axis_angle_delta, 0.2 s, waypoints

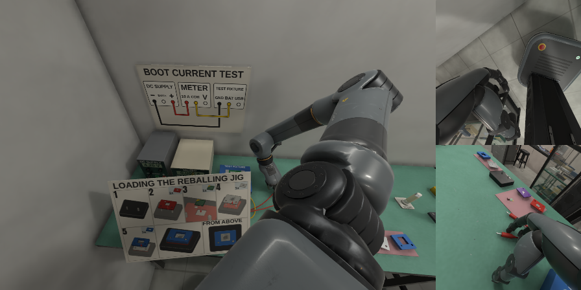R 240 -522 801, 5 -25 -97, -92 36 -14, 57, tips 17 -3 123, 28 96 125, 6 44 75, -13 41 67. L 102 225 724, -66 -65 -39, 0 -52 85, 29, tips 17 -15 108, 27 -77 109, 6 -44 75, -13 -40 67. Base. Head -43 45. Camera 110 -56 1447, 52 -49 -70, -68 -73 0

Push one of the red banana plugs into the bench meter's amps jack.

right position: -0.1 0.1 0.7; rotation: -0.93 0.16 0.32 0.1; gripper: 5.6; thumb: 0.0 0.0 0.0; index: 0.1 0.0 0.0; middle: 0.0 0.0 0.0; ring: 0.0 0.0 0.0
left position: 0.0 0.0 0.0; gripper: 2.9; thumb: 0.0 0.0 0.0; index: 0.0 0.0 0.0; middle: 0.0 0.0 0.0; ring: 0.0 0.0 0.0
head: 0.1 0.0
